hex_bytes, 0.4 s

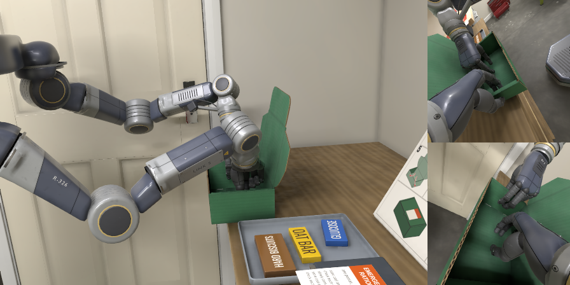R 47 409 931, 2 100 4, 13 -4 99, 29, tips 16 24 123, 24 69 125, 6 69 125, -10 40 66, -21 39 59. L 23 381 1063, -1 100 9, -12 -9 99, 18, tips 16 -39 123, 24 -72 125, 6 -73 124, -10 -42 59, -21 -41 54. Base. Camera 1247, -2 27 96, 100 6 0

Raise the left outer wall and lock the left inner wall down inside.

800800800800800800AEE7F480380D8008008008008008008008008008008008007FF8117D6A7E8087F8FCD8017BE7E08008267F180382B7F68008008008068027F0800800800
